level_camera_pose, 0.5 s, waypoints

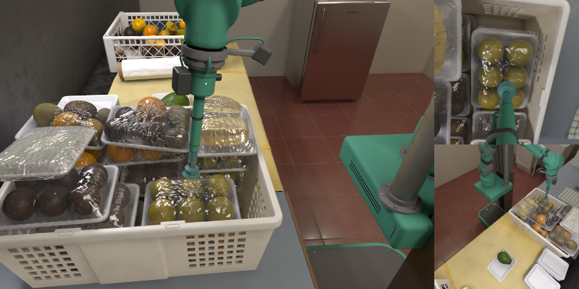R -46 400 431, -12 99 -12, 35 -7 -94, 40. Camera 623, 0 61 79, 100 0 0
R489600358488599488535493406040

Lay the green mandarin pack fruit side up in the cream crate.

R499581361458590485534500406040
